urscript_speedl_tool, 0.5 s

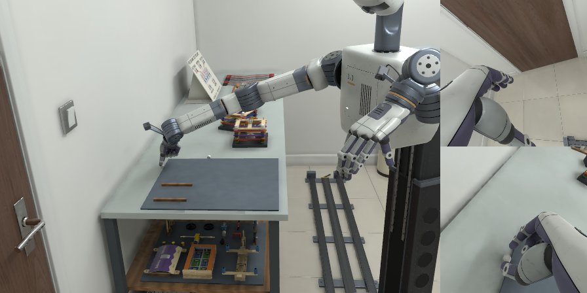R -283 728 1716, -36 93 7, 12 -3 99, 12, tips 15 28 125, 16 66 126, 6 43 74, -10 41 67, -22 39 60. L 282 393 847, 0 100 0, 95 0 30, 96, tips 15 12 123, 21 -106 124, 4 -106 125, -13 -107 122, -28 -104 102. Base. Camera 761, -2 37 93, 100 6 0

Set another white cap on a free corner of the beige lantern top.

speedl(in_tool([-0.010, -0.001, 0.026, 0.00, 0.00, 0.00]), a=5) # right
rq_move(224) # right
set_thumb([0.000, 0.000, 0.000]) # right
set_index([0.000, 0.000, 0.000]) # right
set_middle([0.000, 0.000, 0.000]) # right
set_ring([0.000, 0.000, 0.000]) # right
set_little([0.000, 0.000, 0.000]) # right
speedl(in_tool([0.000, 0.000, 0.000, 0.00, 0.00, 0.00]), a=5) # left
rq_move(0) # left
set_thumb([0.000, 0.000, 0.000]) # left
set_index([0.000, 0.000, 0.000]) # left
set_middle([0.000, 0.000, 0.000]) # left
set_ring([0.000, 0.000, 0.000]) # left
set_little([0.000, 0.000, 0.000]) # left
set_base([0.000, 0.000, 0.000])
